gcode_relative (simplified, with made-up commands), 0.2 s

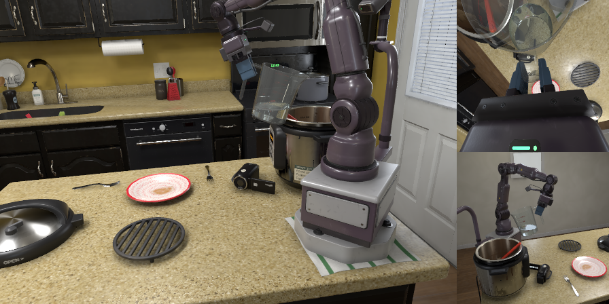R 313 -53 1298, -35 -16 -92, -42 91 0, 22. Camera -214 749 1420, 57 -75 -35, -80 -59 -4

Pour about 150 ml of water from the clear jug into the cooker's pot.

G91 G1 X-4.9 Y-17.7 Z10.1 A3.2 B-5.9 C7.4 S0.3
